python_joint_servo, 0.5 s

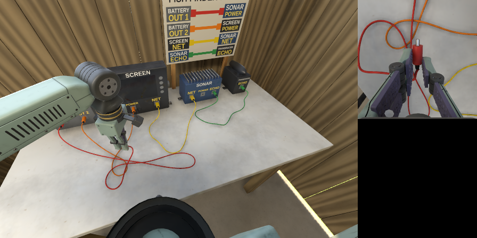R joints -83 109 72 132 67 92 60, 553 82 910, 3 7 -100, 93 -37 0, 14. Torso joints 592. Base. Head -17 47. Camera 232 -24 1322, 66 -20 -73, -30 -95 0
arm.servo_j([-1.446, 1.906, 1.252, 2.302, 1.176, 1.611, 1.045])
arm.gripper.move(0.014)
torso.move(0.592)
base.move(0.000, 0.000, 0.000)
head.move(-0.301, 0.812)

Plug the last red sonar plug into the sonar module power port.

arm.servo_j([-0.996, 1.901, 1.313, 2.182, 1.215, 1.611, 1.074])
arm.gripper.move(0.000)
